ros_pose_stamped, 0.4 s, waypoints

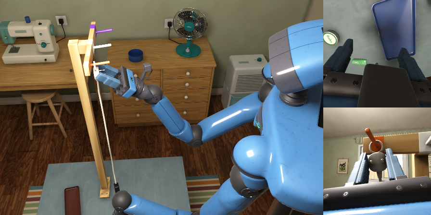R 589 183 812, 55 54 64, 59 -79 16, 35. L 470 335 127, 1 0 -100, 0 -100 0, 94. Base. Camera 83 822 1402, 30 -66 -68, -91 -42 0
right_pose: {position: {x: 0.5891, y: 0.1826, z: 0.8125}, orientation: {x: -0.374, y: -0.201, z: -0.869, w: 0.252}}
right_gripper: {position: 0.0355}
left_pose: {position: {x: 0.4695, y: 0.3345, z: 0.1273}, orientation: {x: -1.000, y: 0.000, z: -0.004, w: 0.001}}
left_gripper: {position: 0.0940}
base: {forward: 0.0000, left: 0.0000, turn_left: 0.000}

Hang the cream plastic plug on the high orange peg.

right_pose: {position: {x: 0.5895, y: 0.1818, z: 0.8121}, orientation: {x: -0.375, y: -0.200, z: -0.869, w: 0.252}}
right_gripper: {position: 0.0625}
left_pose: {position: {x: 0.4698, y: 0.3343, z: 0.1274}, orientation: {x: -1.000, y: 0.000, z: -0.004, w: 0.001}}
base: {forward: 0.0000, left: 0.0001, turn_left: 0.000}
